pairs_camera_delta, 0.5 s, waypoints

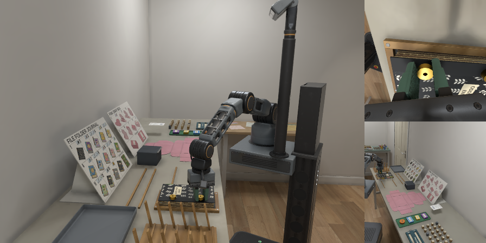R 71 287 1103, 0 97 23, -98 4 -20, 24. Base. Camera 581, 1 -97 -22

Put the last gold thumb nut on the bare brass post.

position x=+0 y=+1 z=+1 rotation rx=-0.4 ry=+59.4 rz=+14.0 grip=-10 | base forward=+0 left=+0 turn_left=+0.0
